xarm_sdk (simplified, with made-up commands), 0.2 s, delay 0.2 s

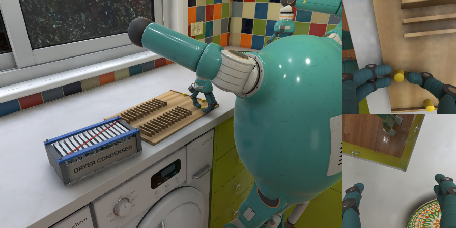R 311 -348 201, 1 1 -100, 84 54 1, 126, tips 0 -75 146, 12 74 147, -12 74 147. L 326 106 12, 0 0 -100, 99 13 0, 24, tips 0 21 129, 12 -20 131, -12 -20 130. Base. Camera -514 767 525, 77 -46 -45, -52 -85 -3
right.set_servo_cartesian([311.1, -347.8, 200.6, 179.4, -0.1, 122.7])
right.set_gripper_position(850)
right.move_thumb(0.0, -74.9, 145.6)
right.move_index(11.5, 73.6, 146.7)
right.move_middle(-11.5, 73.6, 146.7)
left.set_servo_cartesian([326.2, 106.1, 12.1, -180.0, -0.2, 97.6])
left.set_gripper_position(164)
left.move_thumb(0.0, 21.1, 129.2)
left.move_index(11.5, -20.4, 131.0)
left.move_middle(-11.5, -20.2, 130.4)
base.move(0.0, 0.0, 0.0)

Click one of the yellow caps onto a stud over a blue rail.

right.set_servo_cartesian([311.1, -347.8, 201.1, 179.4, -0.1, 122.8])
left.set_servo_cartesian([326.3, 106.0, 12.3, -180.0, -0.2, 97.6])
left.set_gripper_position(103)
left.move_thumb(0.0, 17.6, 129.2)
left.move_index(11.5, -15.4, 130.0)
left.move_middle(-11.5, -15.7, 130.4)
